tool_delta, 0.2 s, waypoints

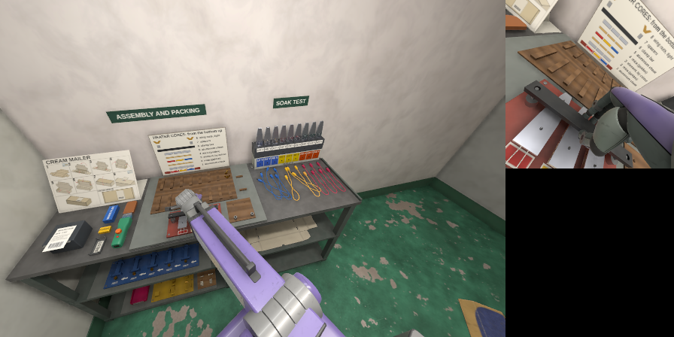R -305 737 580, 0 100 0, -24 0 97, 18, tips 15 30 122, 24 63 123, 5 63 123, -8 28 65, -17 31 57. Base. Camera 1618, 0 62 78, 100 0 0

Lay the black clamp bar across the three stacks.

R500500507500500500485t502526489i497484496m500488494r500500498l501500501 B500499500
